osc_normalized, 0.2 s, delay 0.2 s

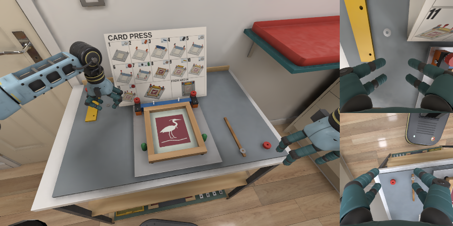R 336 -324 153, 0 1 -100, -13 99 1, 70, tips 19 -43 131, 19 43 131, -19 43 131, -19 -43 131. L 528 297 76, -1 1 -100, 26 -97 -1, 39, tips 19 29 115, 19 -27 115, -19 -27 115, -19 27 116. Base. Head 5 50. Camera 130 7 535, 64 6 -77, 9 -100 0

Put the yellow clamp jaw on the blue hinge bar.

[0.000, 0.000, 0.000, 0.000, 0.000, 0.000, -0.25, 0.000, 0.000, 0.000, 0.000, 0.000, 0.000, 0.000, 0.000, 0.000, 0.000, 0.000, 0.000, 0.063, 0.177, -0.089, -0.005, -0.001, -0.001, 0.15, 0.000, 0.000, 0.000, 0.000, 0.000, 0.000, 0.000, 0.000, 0.000, 0.000, 0.000, 0.000, 0.000, 0.000, 0.000, 0.000, 0.000]
